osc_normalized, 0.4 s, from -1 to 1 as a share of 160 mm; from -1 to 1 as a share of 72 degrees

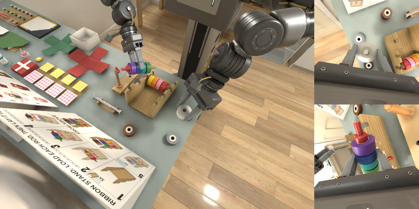R 545 -26 964, 38 60 -71, -14 -72 -68, 48. L 624 238 982, 39 -22 -89, -50 -86 -1, 47. Camera 903 304 1437, -45 -29 -84, -58 81 3

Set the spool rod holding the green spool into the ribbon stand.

[0.038, 0.199, -0.018, -0.026, 0.297, -0.338, 0.31, 0.000, 0.000, 0.000, 0.000, 0.000, 0.000, 0.30]
